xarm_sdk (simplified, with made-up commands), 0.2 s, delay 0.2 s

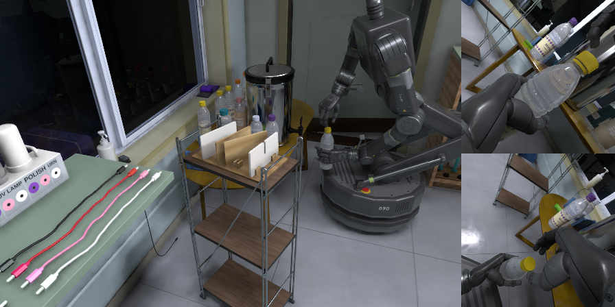R 267 73 573, 0 -1 -100, 75 66 0, 41, tips 15 19 124, 24 75 125, 6 75 126, -10 40 66, -22 40 58. L 293 50 419, 75 -66 0, -66 -75 -4, 30, tips 17 -21 125, 24 -77 128, 4 -56 119, -14 -56 118, -29 -91 108. Base. Camera 537 1562 1278, 13 -85 -51, -99 -11 -6
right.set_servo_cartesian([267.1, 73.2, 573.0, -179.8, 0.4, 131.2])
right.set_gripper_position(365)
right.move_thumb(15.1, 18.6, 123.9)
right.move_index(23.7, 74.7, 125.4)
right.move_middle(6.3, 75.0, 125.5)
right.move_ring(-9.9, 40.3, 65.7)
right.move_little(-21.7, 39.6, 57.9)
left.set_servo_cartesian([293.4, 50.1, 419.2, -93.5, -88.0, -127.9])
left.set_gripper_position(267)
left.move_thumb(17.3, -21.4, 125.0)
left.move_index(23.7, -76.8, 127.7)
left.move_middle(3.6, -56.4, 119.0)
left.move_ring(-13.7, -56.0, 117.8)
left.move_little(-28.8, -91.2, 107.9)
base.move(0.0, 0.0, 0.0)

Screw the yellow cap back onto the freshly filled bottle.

right.set_servo_cartesian([267.2, 72.7, 573.2, -179.9, 0.2, 184.8])
right.set_gripper_position(370)
right.move_thumb(15.0, 18.2, 124.2)
right.move_index(23.9, 74.4, 125.3)
right.move_middle(6.2, 74.5, 125.6)
right.move_ring(-9.9, 40.4, 65.9)
right.move_little(-21.2, 39.6, 58.9)
left.set_servo_cartesian([296.5, 48.9, 420.8, -79.8, -86.6, -141.7])
left.set_gripper_position(132)
left.move_thumb(17.8, -28.9, 124.0)
left.move_index(23.7, -74.0, 127.6)
left.move_middle(4.0, -55.9, 119.4)
left.move_ring(-13.5, -54.2, 117.1)
left.move_little(-27.1, -90.7, 108.7)
